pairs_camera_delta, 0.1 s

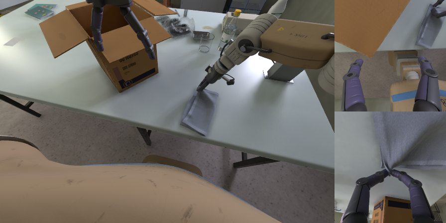R 163 -121 597, -30 32 90, -49 76 -43, 2, tips 0 -10 144, 0 9 144. L -112 -163 317, 0 50 87, 97 21 -12, 126, tips 0 75 146, 0 -74 147. Head 14 60. Camera 1256, 0 -50 -87

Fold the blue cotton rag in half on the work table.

R: position x=-1 y=-1 z=+0 rotation rx=+0.1 ry=-0.1 rz=+0.0 grip=-2 thumb thumb_x=+0 thumb_y=+8 thumb_z=-3 index index_x=+0 index_y=-11 index_z=-5 | L: position x=+0 y=+0 z=+0 rotation rx=+0.1 ry=+0.0 rz=+0.0
